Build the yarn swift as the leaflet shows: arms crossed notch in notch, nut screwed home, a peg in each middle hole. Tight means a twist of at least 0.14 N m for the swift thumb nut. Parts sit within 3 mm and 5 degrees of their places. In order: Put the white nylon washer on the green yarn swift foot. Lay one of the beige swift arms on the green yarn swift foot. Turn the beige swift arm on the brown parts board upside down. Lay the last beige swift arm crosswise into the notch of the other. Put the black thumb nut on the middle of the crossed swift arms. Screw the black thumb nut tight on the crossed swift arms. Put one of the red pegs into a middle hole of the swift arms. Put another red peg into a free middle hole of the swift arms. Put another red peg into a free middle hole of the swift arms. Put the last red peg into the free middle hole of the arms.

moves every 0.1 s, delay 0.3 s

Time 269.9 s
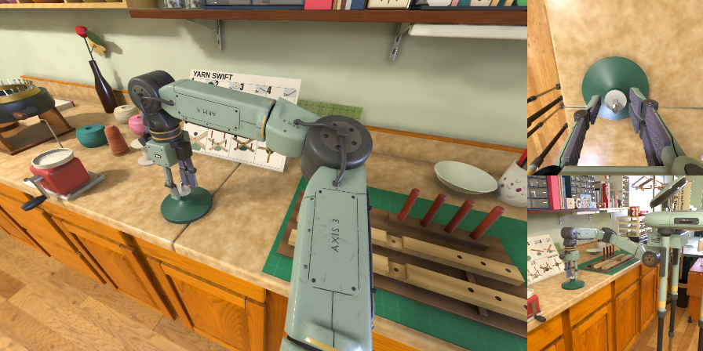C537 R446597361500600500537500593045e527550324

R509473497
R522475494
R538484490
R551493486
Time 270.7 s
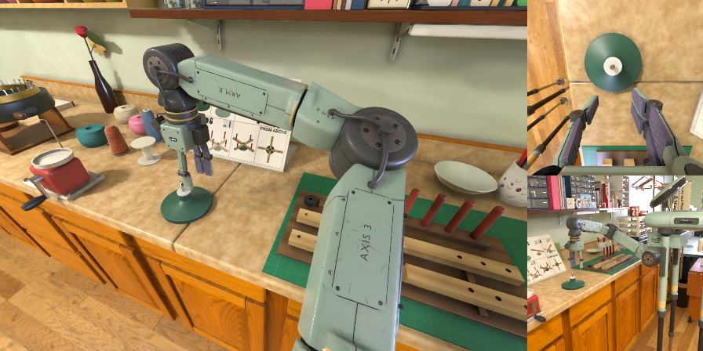C537 R462585356500600500538500593053e540544316

R562502483
R561502483
R562501483e538516461
R561501483e533507454
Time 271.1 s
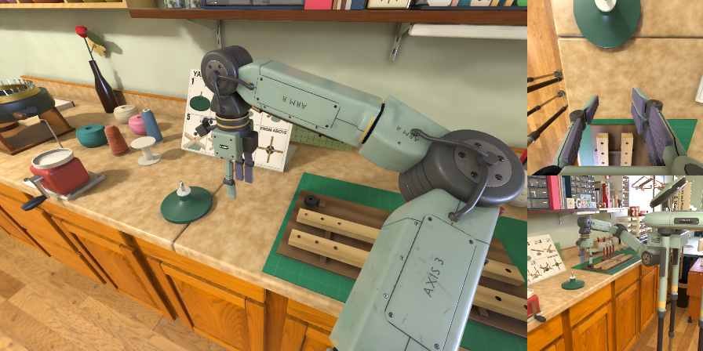C537 R488585349500600501538499593053e563547302

R562502483e529502449
R560501483e524502450
R561501484e519498447
R561502484e515502451
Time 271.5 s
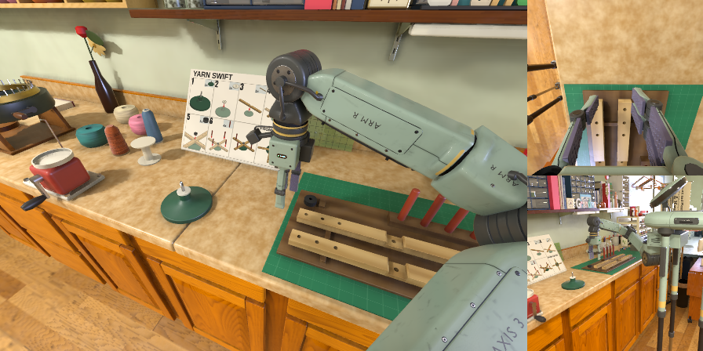C537 R515585341500600501538500593053e579552283

R561501483e509498452
R560502484e506499455
R558502484e505504462
R550507486e502500466
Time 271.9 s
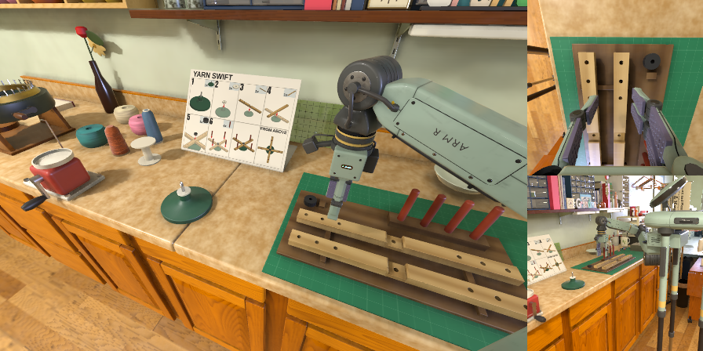C537 R542586333500600500538500593053e588553261

R537513490e500498475
R523516494
R510515498
R503511500
